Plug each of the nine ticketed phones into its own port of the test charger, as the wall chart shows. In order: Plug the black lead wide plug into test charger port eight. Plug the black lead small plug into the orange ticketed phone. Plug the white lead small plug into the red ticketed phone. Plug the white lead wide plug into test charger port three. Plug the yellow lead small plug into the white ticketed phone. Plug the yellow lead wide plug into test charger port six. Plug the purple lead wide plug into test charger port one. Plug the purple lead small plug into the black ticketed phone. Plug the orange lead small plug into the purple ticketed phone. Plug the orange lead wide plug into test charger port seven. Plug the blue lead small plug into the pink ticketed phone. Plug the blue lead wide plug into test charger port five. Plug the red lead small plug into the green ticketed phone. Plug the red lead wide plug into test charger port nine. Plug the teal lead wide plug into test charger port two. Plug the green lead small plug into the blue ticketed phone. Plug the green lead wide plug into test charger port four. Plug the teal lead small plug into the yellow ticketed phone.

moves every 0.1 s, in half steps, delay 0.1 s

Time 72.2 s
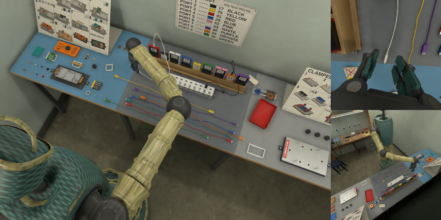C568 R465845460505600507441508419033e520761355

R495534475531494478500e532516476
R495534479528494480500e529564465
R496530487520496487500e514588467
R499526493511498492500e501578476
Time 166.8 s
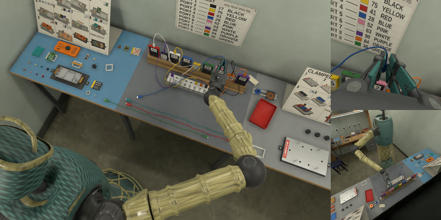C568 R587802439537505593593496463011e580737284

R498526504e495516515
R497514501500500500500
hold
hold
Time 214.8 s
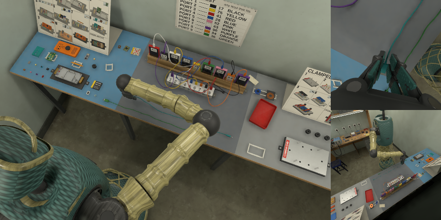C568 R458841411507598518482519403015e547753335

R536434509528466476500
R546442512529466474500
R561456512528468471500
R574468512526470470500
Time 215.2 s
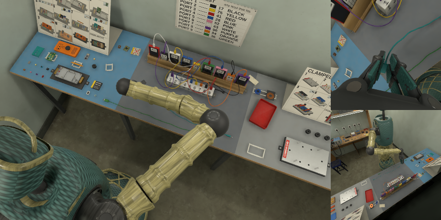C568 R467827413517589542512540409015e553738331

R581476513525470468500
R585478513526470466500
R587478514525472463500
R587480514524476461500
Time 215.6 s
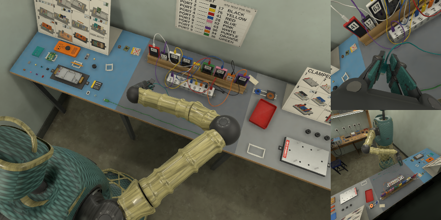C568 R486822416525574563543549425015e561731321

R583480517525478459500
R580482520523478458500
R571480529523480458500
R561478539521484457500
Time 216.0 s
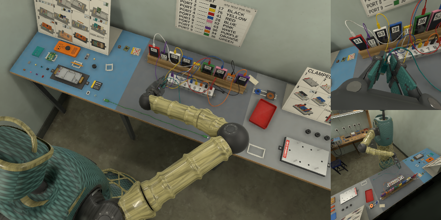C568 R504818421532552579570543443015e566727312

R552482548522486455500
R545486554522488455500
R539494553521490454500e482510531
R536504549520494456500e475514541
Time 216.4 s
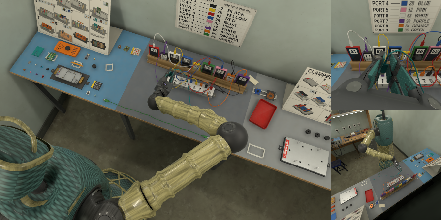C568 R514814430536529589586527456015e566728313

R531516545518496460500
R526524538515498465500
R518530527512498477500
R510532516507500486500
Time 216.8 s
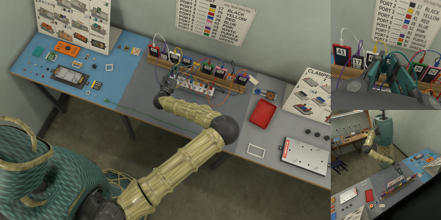C568 R522817440537504593593503463015e560732321

R504526506504500493500
R501516503
R498508499
hold
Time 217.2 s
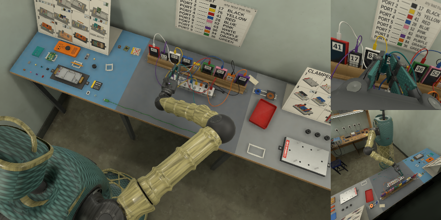C568 R523822442537500593593500463015e558738324

hold
R499500502
hold
R494508504
R488516505
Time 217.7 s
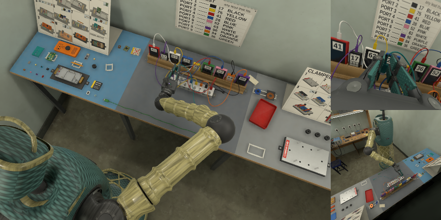C568 R523822442537500593593500463015e558738324

R487524507
R492528507
R500530500
R507530495
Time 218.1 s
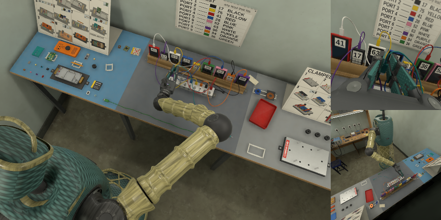C568 R521827444537500593593500463015e556742327

R510526494
R506524496
R504522497
R504518497
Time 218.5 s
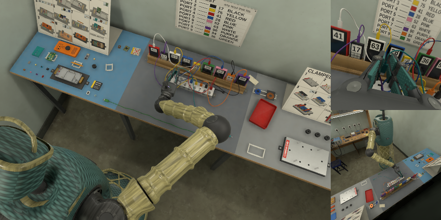C568 R522833442537500593593500463015e556747327

R501512498
hold
hold
hold
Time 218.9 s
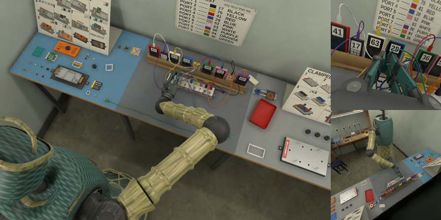C568 R523836442537500593593500463015e556748327

hold
R500510500
R502522501
R502526501
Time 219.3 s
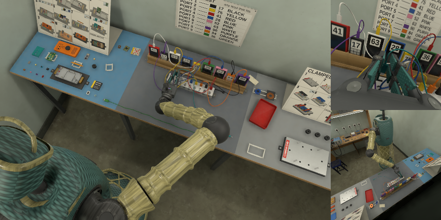C568 R523837442537500593593500463015e556749327

R500526500e491514509
R500520500
R500514500
R501514498
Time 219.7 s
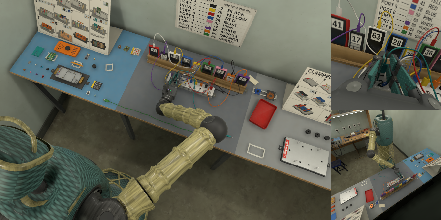C568 R523842442537500593593500463015e554752328

R500520500497502501500
R500522500
R500522500
R500520500496498503500
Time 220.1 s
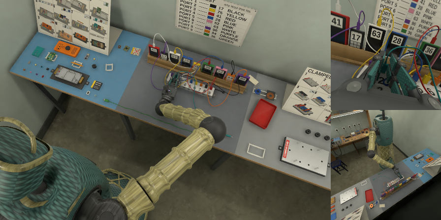C568 R523844442538500593593500462015e554754329

R499512502
R499508502497500501500
R499502502500500500500
hold
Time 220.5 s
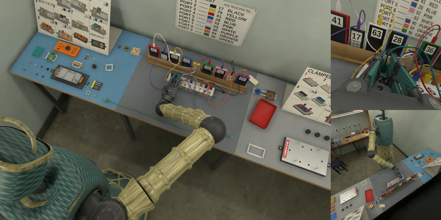C568 R523844442537500593593500463015e554754329

hold
R499502502500500500510
R499502502500500500506
hold
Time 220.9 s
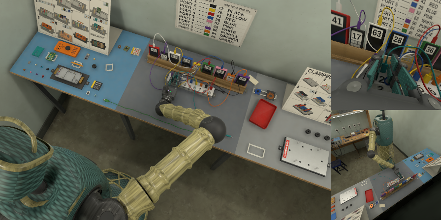C568 R523845442537500593593500463024e554754329

hold
R501498498
R499498493
R494498486
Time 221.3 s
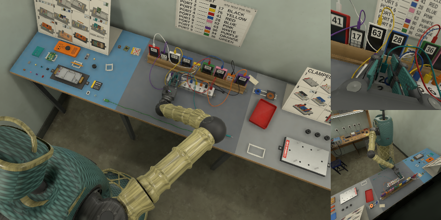C568 R523844442537500593593500463021e554754328

R487492471498500499500
R482484455495500497500
R478472445485500495500
R478462442474498489500
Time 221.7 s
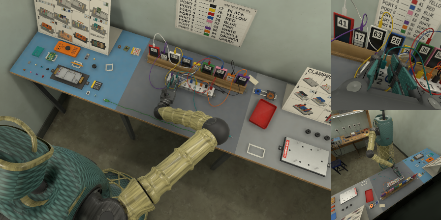C568 R520842434537503593593497463021e556752326

R478452442463496484500
R479446443456494480500e506372487
R488448443452490480500e499362484
R499458439450488479500e492362480
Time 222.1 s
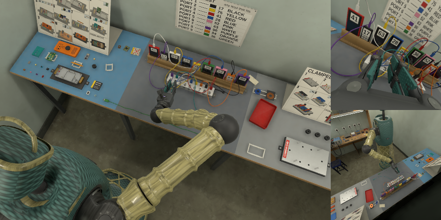C568 R516833422536521591593479468021e560731322

R519474431449486481500
R536488428451484482500
R549500424450482484500
R554504424450480484500e473386469
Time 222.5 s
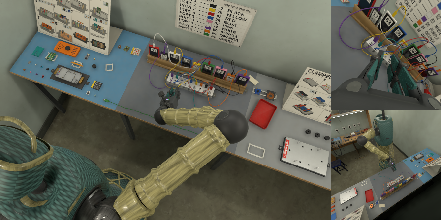C568 R521827405531551580589456494021e559704315

R556506423451476487500e463388475
R556506423452474489540e453394483
R559506422453474490540e443402494
R560506420453472490540
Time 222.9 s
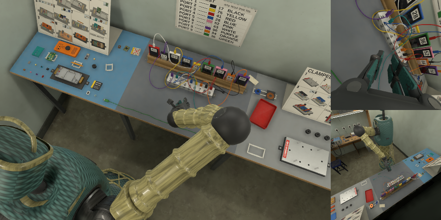C568 R534829388523574563583451527029e553681309

R560506420454470493500
R559504422455468496500
R558506424454466497500
R555512429455466500500
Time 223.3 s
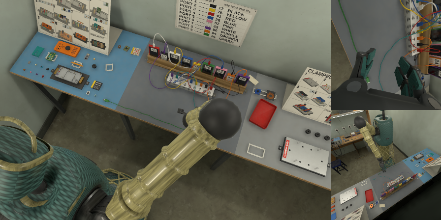C568 R546830370514590541570461560062e541665308

R548522439459466502500
R542534447461466503500
R535540453463466506500
R528540462468470506500
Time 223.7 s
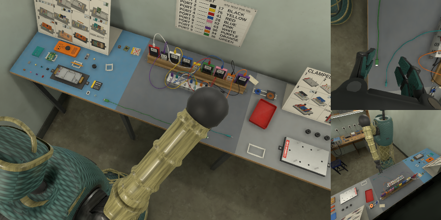C568 R556836357505599515551484585062e533664316

R520532474475478505500
R512520486485486504500
R505508494493492501500
hold
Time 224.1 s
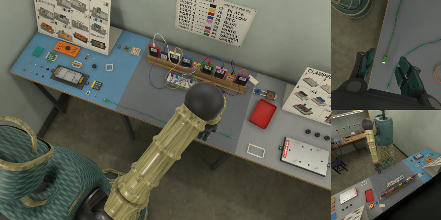C568 R560842352500600500538500593062e532671324

hold
hold
R500510500500500500460
R500520500
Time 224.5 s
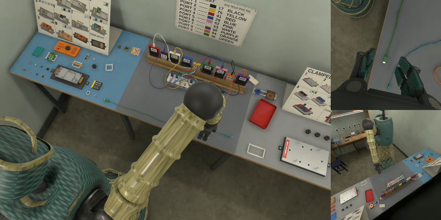C568 R560842352500600500537500593062e532671324

R499532502
R500538504
R502542501
R502540501
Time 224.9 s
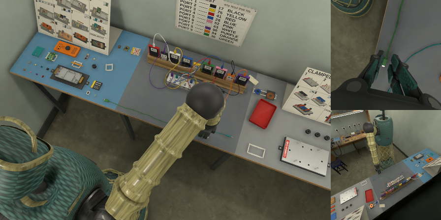C568 R561850353500600500537500593022e534677327

R500536500
R497528501
R497520501
R499510502
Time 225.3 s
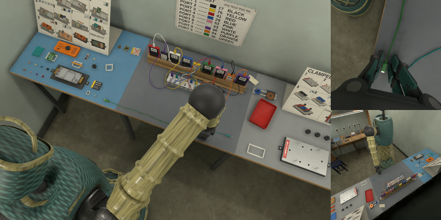C568 R561858353500600500537500593022e536684329

hold
R499508502
hold
hold
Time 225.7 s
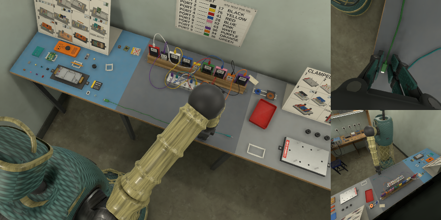C568 R561858353500600500537500593022e536684330

R499506502500500500490
R499504502500500500490
R500504500500500500482
hold
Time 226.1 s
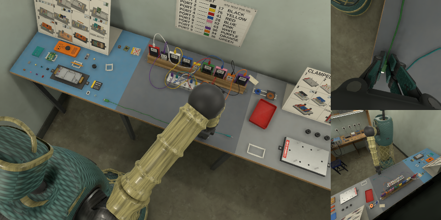C568 R561858353500600500537500593013e536684330

hold
R499496497
R498486499500502500500
R498464508505506498500
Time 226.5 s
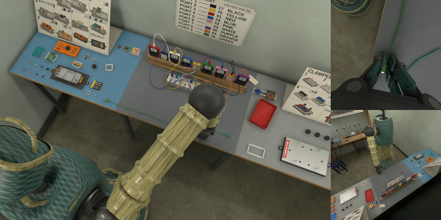C568 R561858353500600500537500593011e536684330

R496444516511510496500
R492428525518518496500
R489418535525526495500
R486416542530530493500
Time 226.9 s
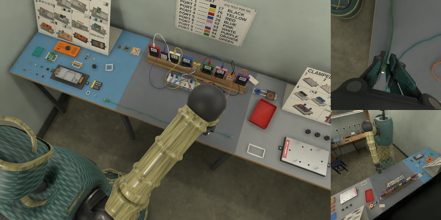C568 R560844357504599511547489588011e535674324

R479420547532532494500
R464426554533532496500
R454434557534530499500e504462453
R443440561536530500500
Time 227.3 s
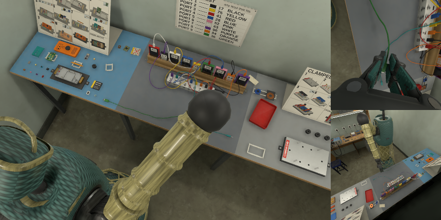C568 R553827368513594532566467568011e533660312

R434444565538528501500
R429446565538528504500
R432448564538526505500
R439450568539524506500e537522480
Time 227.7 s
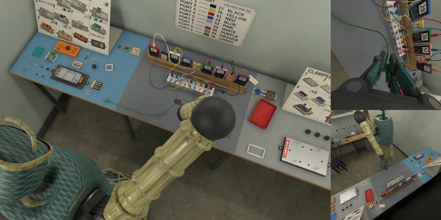C568 R539814382521582553579453540011e535656306

R447454574540524509500
R464464585540522509500
R484472595542520510500
R504480605543518512500e564588510
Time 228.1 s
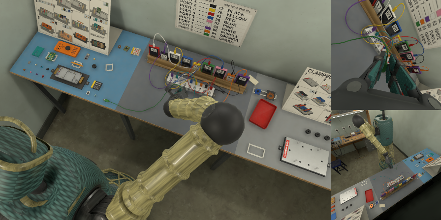C568 R529805400528565570586451511011e542663304

R515486608542518514500e556596517
R517488609542516514500e553602520
R518488607545514513500e547606521
R521486606545512513500e536606527
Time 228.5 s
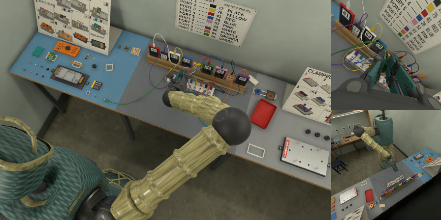C568 R532801423533545583591461485011e553682308

R519490606544510515500e527606531
R518496603546508516500e521610533
R515504599546506516500e512616539
R513518587541504516500e502614541
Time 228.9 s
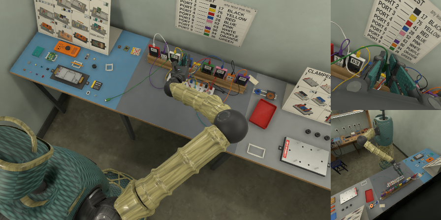C568 R536799446537521591592481467011e559704316

R510528570538502514500
R505534545529500510500
R501536525517500506500
R501530512508500502500
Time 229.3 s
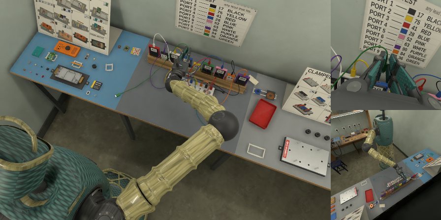C568 R537803459537503593593498463011e558725323

R500520504
R497510501
hold
hold
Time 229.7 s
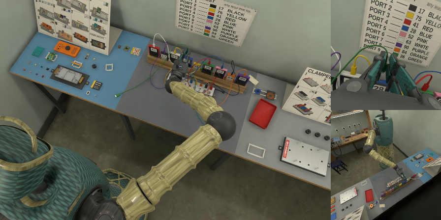C568 R537808461537500593593500463011e557731325

R501508498
R504518497
R504524497
R504522497
R501516498
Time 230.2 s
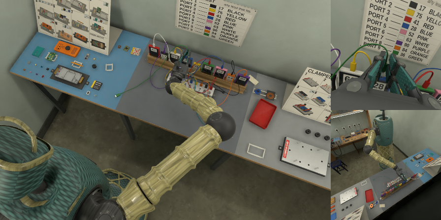C568 R538811461537500593593500463011e557733325

R498510499
R498508499
R500508500
R500512500
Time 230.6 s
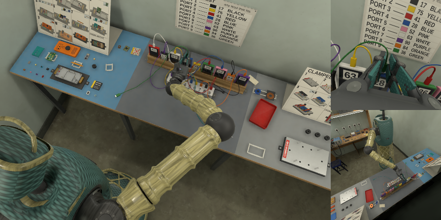C568 R538814460537500593593500463011e557735326

R498516499497500501500
R498520499
R500522500495500502500
R498520499
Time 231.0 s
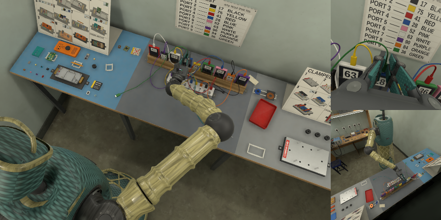C568 R538815460537499593593500463011e557737326

R498512499
R498508499499500502500
R500502500500500500500
hold
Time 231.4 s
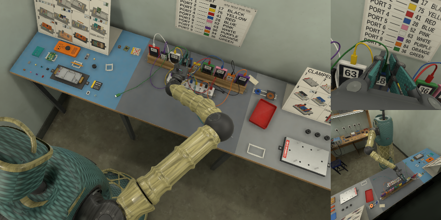C568 R538816460538500593593500462011e557737326

hold
hold
R500502500500500500511
hold
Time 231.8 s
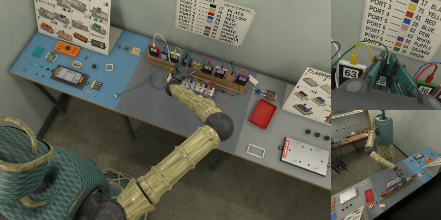C568 R538816460537500593593500463011e557737326

hold
R501498498
R500498496
R496498491
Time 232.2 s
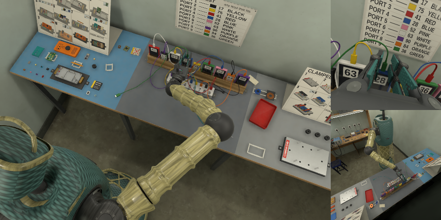C568 R538816460538500593593500462023e557737326

R490496479499500502500
R484492465
R476486445496500504500e516468477
R464486428487500512500e521456466
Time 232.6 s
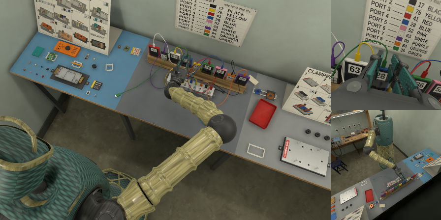C568 R536815454537501593593501463023e559736324

R453488416479500521500
R446490406473502527500
R441492408469504531500
R431500419466504532500e510442471
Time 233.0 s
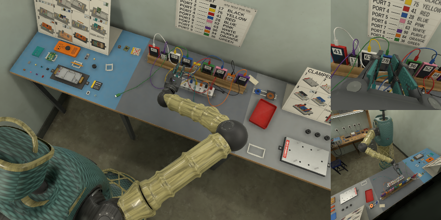C568 R525812435537523590591510461023e565725314

R420506440464506531500e491446500
R405514466465508530500e474458530
R393520487465510530500e457468555
R386522501466510528500e446474569
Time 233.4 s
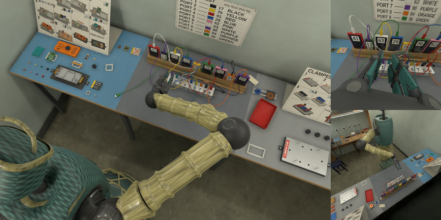C568 R507815423532553579586519452023e564715313

R381522505466510528539e438480574
R379522505466512528500
R381520505467512526500
R380522507465512525500
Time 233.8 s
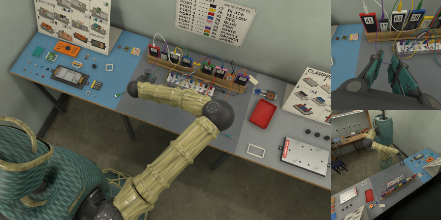C568 R481819423525576560577522440023e551711328

R383522506465514525500
R384524505466514523500
R390532501464514522500
R402544496462516522500
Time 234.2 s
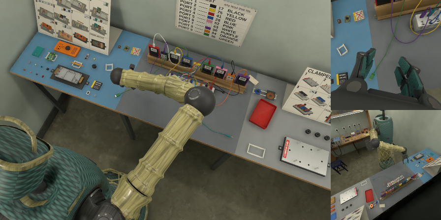C568 R459824424516591539567518428062e536714343

R418558490462516522500
R433568487465516521500
R451560487472514515500
R467542490479508510500
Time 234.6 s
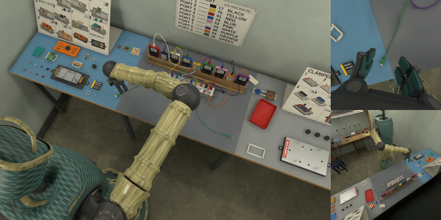C568 R438838422503600507554504416062e525728353

R482522496488504505500
R492508498
hold
hold
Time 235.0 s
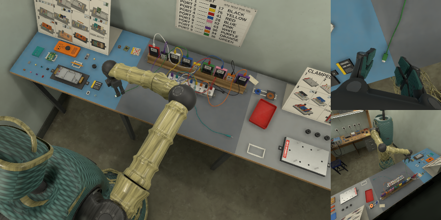C568 R435842421500600499552499414062e522735356

hold
hold
R503510499500502500464
R504520500
R506532501500504500500
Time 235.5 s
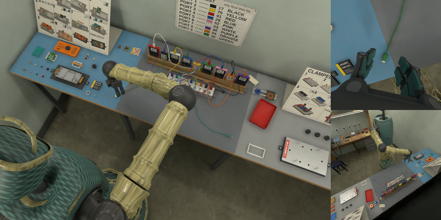C568 R435843421500600500551500414061e522735356

R508538502500506500500
R508542502500506500500
R504542500
R502536501
